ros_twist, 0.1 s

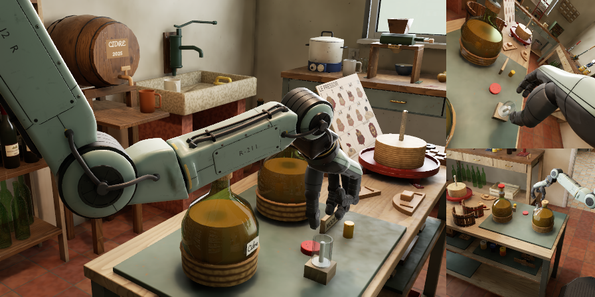R 634 -244 157, 0 0 -100, 99 -17 0, 50, tips 20 21 149, 31 91 150, 8 91 150, -14 48 80. Base. Camera -142 -543 559, 77 55 -31, 58 -81 1

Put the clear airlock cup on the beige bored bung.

twist: {linear: {x: -0.003, y: -0.001, z: -0.089}, angular: {x: 0.00, y: 0.00, z: 0.00}}
gripper: {position: 0.051}
thumb: {thumb_x: 0.000, thumb_y: 0.000, thumb_z: 0.000}
index: {index_x: 0.000, index_y: 0.000, index_z: 0.000}
middle: {middle_x: 0.000, middle_y: 0.000, middle_z: 0.000}
ring: {ring_x: 0.000, ring_y: 0.000, ring_z: 0.000}
cmd_vel: {linear: {x: 0.000, y: 0.000}, angular: {z: 0.00}}
